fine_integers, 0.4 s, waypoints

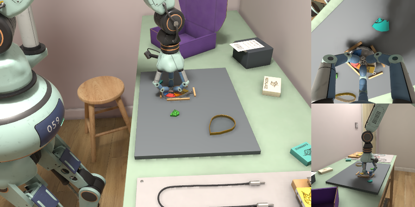R 396 237 31, 0 0 -100, 77 64 0, 18, tips 0 -17 133, 15 8 133, -15 9 133. Base. Camera 559 -568 570, -22 78 -59, 97 23 -6
39566,23732,3148,-13314,-28454,-73,1819,0,-1744,13265,1476,765,13272,-1497,852,13261,0,0,0

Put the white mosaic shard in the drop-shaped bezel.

39653,23734,2923,-13361,-28432,-91,317,0,-1415,13048,911,536,12894,-939,567,12900,0,0,0
